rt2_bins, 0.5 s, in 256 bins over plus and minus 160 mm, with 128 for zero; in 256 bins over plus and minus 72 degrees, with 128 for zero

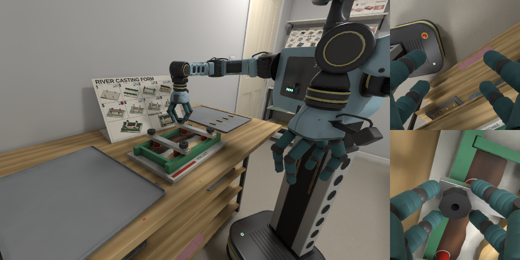R 469 -318 101, 0 0 -100, -76 65 0, 29, tips 18 -22 131, 19 23 132, -19 23 131, -19 -22 131. L 394 237 171, 0 0 -100, 98 -22 0, 56, tips 19 36 131, 19 -36 131, -19 -36 131, -19 36 131. Base. Camera 712 420 376, -37 -84 -39, -92 39 4

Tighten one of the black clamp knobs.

0 128 128 128 128 128 211 228 128 135 128 128 120 128 128 122 128 128 135 128 128 128 128 128 128 128 127 128 128 128 128 128 128 128 128 128 128 128 128 128 128 128
